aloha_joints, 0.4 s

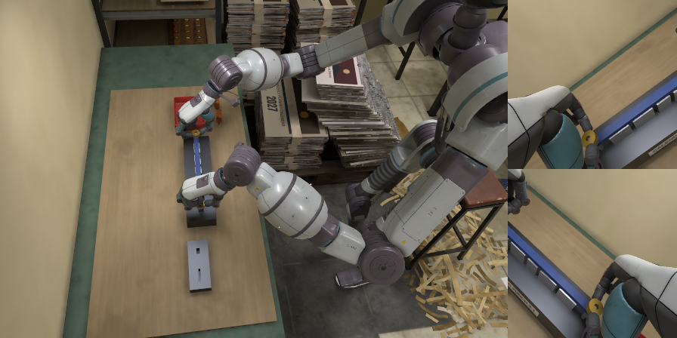R joints 50 27 -32 100 29 -80 23, 762 -140 85, 0 2 -100, 98 21 0, 9, tips 24 37 133, 26 78 134, 9 55 85. L joints 50 25 -30 100 22 -84 27, 769 150 86, 1 2 -100, -100 9 0, 9, tips 25 -36 133, 26 -78 135, 9 -54 84. Torso joints 531. Camera 774 794 1126, -14 -59 -80, -99 16 6
[0.866, 0.437, -0.530, 1.748, 0.387, -1.460, 0.470, 0.08, 0.025, -0.036, 0.133, 0.026, -0.078, 0.135, 0.009, -0.054, 0.084, 0.875, 0.479, -0.555, 1.749, 0.512, -1.394, 0.397, 0.08, 0.024, 0.037, 0.133, 0.026, 0.078, 0.134, 0.009, 0.055, 0.085, 0.531]

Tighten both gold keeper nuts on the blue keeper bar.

[0.969, 0.533, -0.569, 1.563, 1.034, -1.304, -0.380, 0.00, 0.025, -0.050, 0.128, 0.029, -0.064, 0.128, 0.009, -0.055, 0.079, 0.868, 0.284, -0.551, 1.726, -0.024, -1.787, 1.040, 0.00, 0.026, 0.051, 0.127, 0.028, 0.065, 0.128, 0.009, 0.055, 0.080, 0.531]
